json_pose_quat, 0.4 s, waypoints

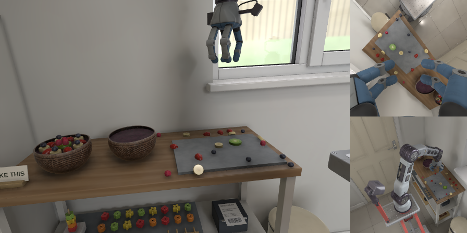R 360 -454 305, 0 1 -100, 63 78 1, 50, tips 18 -34 134, 18 32 133, -18 32 133, -18 -32 133. Camera 559 118 329, -8 -95 -29, -99 10 -5
{"arm": {"position": [0.360, -0.454, 0.305], "rotation": [0.004, -0.332, -0.943, -0.005], "gripper": 0.050, "thumb": [0.018, -0.034, 0.134], "index": [0.018, 0.032, 0.133], "middle": [-0.018, 0.032, 0.133], "ring": [-0.018, -0.032, 0.133]}}

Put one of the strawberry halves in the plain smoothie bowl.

{"arm": {"position": [0.350, -0.526, 0.267], "rotation": [-0.092, -0.543, -0.833, 0.058], "gripper": 0.032, "thumb": [0.018, -0.025, 0.131], "index": [0.018, 0.022, 0.131], "middle": [-0.018, 0.022, 0.131], "ring": [-0.018, -0.022, 0.131]}}
